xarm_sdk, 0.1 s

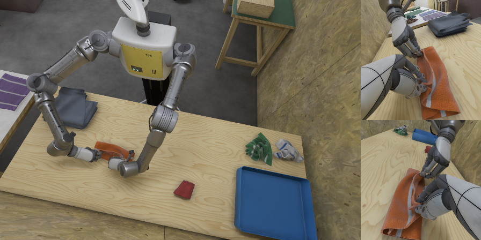R 604 -211 59, -31 9 -95, 32 95 -1, 0, tips 18 44 134, 24 61 135, 6 57 138, -12 51 131. L 620 -61 59, -32 -2 -95, -11 99 2, 0, tips 18 -47 134, 26 -61 134, 4 -57 136, -11 -54 132. Base. Camera 786 267 1150, -43 0 -90, -17 98 8
right.set_servo_cartesian([603.5, -210.5, 58.7, -179.2, -19.0, 161.4])
right.set_gripper_position(0)
right.move_thumb(17.6, 44.5, 133.8)
right.move_index(23.9, 61.0, 135.2)
right.move_middle(6.0, 56.9, 137.9)
right.move_ring(-11.5, 51.4, 131.4)
left.set_servo_cartesian([620.5, -60.8, 59.1, 178.8, -18.7, -173.2])
left.set_gripper_position(0)
left.move_thumb(18.0, -46.8, 133.7)
left.move_index(25.8, -60.9, 134.4)
left.move_middle(4.3, -56.5, 135.9)
left.move_ring(-11.0, -54.4, 131.7)
base.move(0.0, 0.0, 0.0)

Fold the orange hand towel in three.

right.set_servo_cartesian([606.0, -211.7, 53.6, -178.5, -20.1, 161.0])
right.move_thumb(22.9, 86.1, 108.6)
right.move_index(20.7, 37.0, 123.3)
right.move_middle(4.9, 38.1, 126.2)
left.set_servo_cartesian([622.0, -60.7, 54.9, 178.8, -20.1, -173.2])
left.move_thumb(23.6, -87.7, 108.2)
left.move_index(21.3, -38.9, 123.8)
left.move_middle(5.5, -41.0, 127.9)
base.move(0.1, 0.0, 0.0)
